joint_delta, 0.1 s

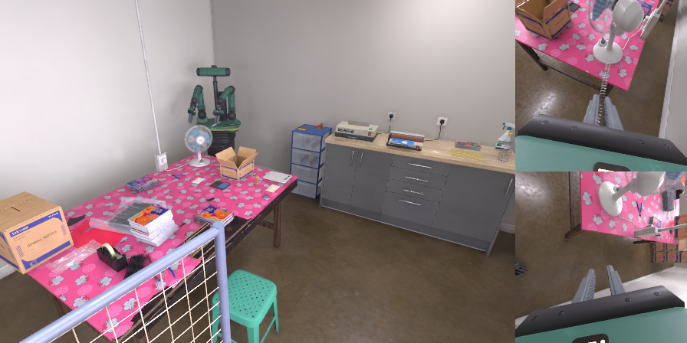R joints -24 -11 -13 124 -20 31 -63, 491 -169 1070, 61 -2 -79, 79 -4 61, 26. L joints -6 -10 0 123 -2 32 3, 488 146 1070, 58 -3 -82, -8 -100 -2, 11. Torso joints 556. Base. Camera 3367 1263 1865, -89 -20 -41, -22 98 0

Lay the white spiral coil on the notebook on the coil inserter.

R501500504499496502505500 L499499496501504500495497 B520546544
